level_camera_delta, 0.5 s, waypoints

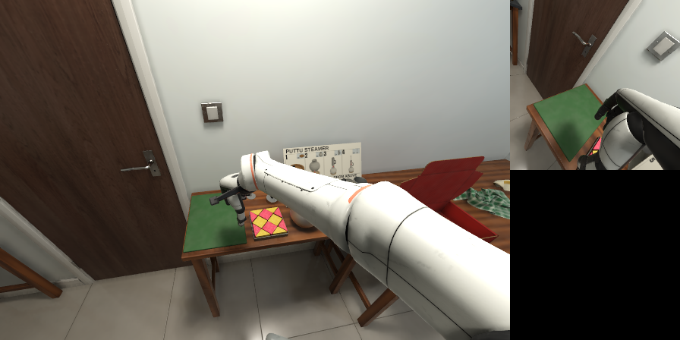R -75 519 457, 0 100 0, -50 0 87, 59, tips 22 11 176, 21 122 178, 9 62 105, -14 57 94, -31 55 84. Camera 1522, 0 59 81, 100 0 0

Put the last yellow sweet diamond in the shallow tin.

done
